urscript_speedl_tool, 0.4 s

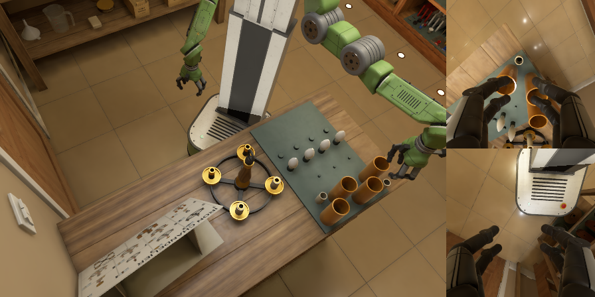R -42 1327 1039, 0 100 0, 92 0 -39, 70, tips 18 -43 147, 18 43 147, -18 43 147, -18 -43 147. L 644 980 486, -1 100 1, -11 0 -99, 36, tips 18 26 147, 18 -25 147, -18 -25 147, -18 26 147. Base. Camera 2029, 7 88 48, 100 -8 0

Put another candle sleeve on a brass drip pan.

speedl(in_tool([0.000, 0.000, 0.000, 0.00, 0.00, 0.00]), a=5) # right
rq_move(113) # right
set_thumb([0.000, 0.000, 0.000]) # right
set_index([0.000, 0.000, 0.000]) # right
set_middle([0.000, 0.000, 0.000]) # right
set_ring([0.000, 0.000, 0.000]) # right
speedl(in_tool([0.111, -0.016, 0.174, 0.00, 0.02, 0.15]), a=5) # left
rq_move(183) # left
set_thumb([0.000, 0.000, 0.000]) # left
set_index([0.000, 0.000, 0.000]) # left
set_middle([0.000, 0.000, 0.000]) # left
set_ring([0.000, 0.000, 0.000]) # left
set_base([0.000, 0.000, 0.000])
